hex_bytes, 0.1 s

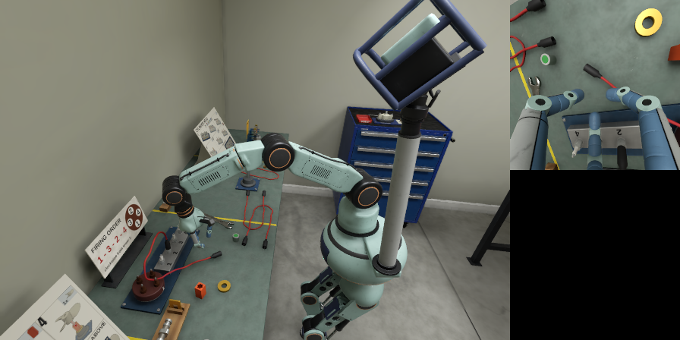R -180 750 780, 26 95 14, -77 30 -56, 36, tips 0 -26 146, 23 13 146, -22 13 146. Base. Camera 857, 1 50 87, 100 -2 0

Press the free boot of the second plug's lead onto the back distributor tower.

8377F08638EA7DC813BE7800800800800800800800800800800800800
